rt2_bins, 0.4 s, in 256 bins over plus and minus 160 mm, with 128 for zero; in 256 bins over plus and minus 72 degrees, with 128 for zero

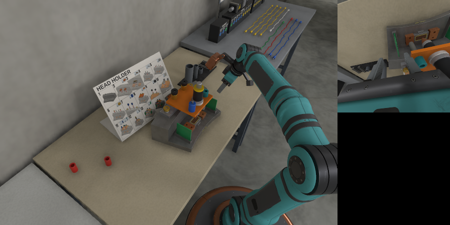R 536 -76 205, 29 20 -94, -56 83 0, 56. Base. Camera -211 488 949, 65 -24 -72, -35 -94 1

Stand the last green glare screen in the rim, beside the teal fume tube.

0 115 92 150 128 128 128 116 128 128 128
